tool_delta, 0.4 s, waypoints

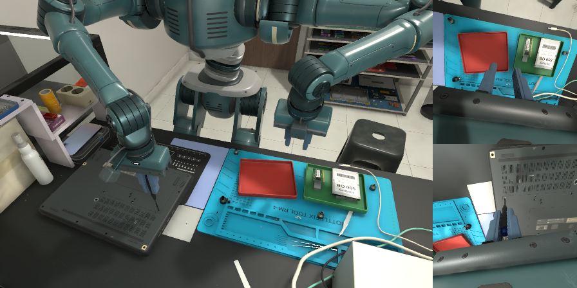R -169 497 406, 0 100 1, -97 0 23, 10. L 181 446 494, 10 96 25, 93 0 -36, 31. Base. Camera 625, -2 67 74, 100 3 0

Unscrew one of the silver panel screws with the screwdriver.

R500500504500500388490 L500500500500500500500 B500500500
